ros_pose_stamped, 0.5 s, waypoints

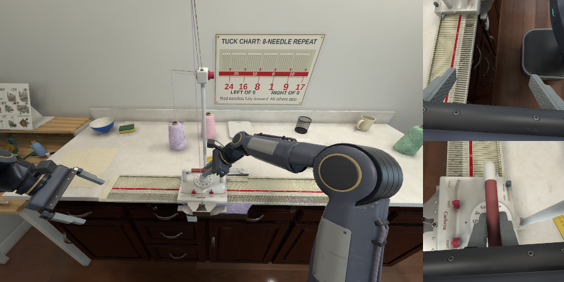R 541 27 1024, 15 62 -77, 98 -2 18, 17. L 355 368 1097, 17 -57 -80, -98 0 -20, 110. Base. Head 0 35. Camera 61 3 1527, 81 0 -58, 0 -100 0
right_pose: {position: {x: 0.5415, y: 0.0266, z: 1.0243}, orientation: {x: -0.650, y: -0.680, z: -0.294, w: 0.169}}
right_gripper: {position: 0.0165}
left_pose: {position: {x: 0.3551, y: 0.3681, z: 1.0969}, orientation: {x: 0.650, y: -0.691, z: 0.282, w: 0.143}}
left_gripper: {position: 0.1100}
base: {forward: 0.0000, left: 0.0000, turn_left: 0.000}
head: {pan: 0.000, tilt: 0.619}

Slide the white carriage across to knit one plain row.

right_pose: {position: {x: 0.5400, y: -0.0424, z: 1.0245}, orientation: {x: -0.652, y: -0.680, z: -0.289, w: 0.172}}
right_gripper: {position: 0.0000}
left_pose: {position: {x: 0.3553, y: 0.3675, z: 1.0970}, orientation: {x: 0.650, y: -0.691, z: 0.284, w: 0.142}}
base: {forward: 0.0001, left: -0.0001, turn_left: 0.000}
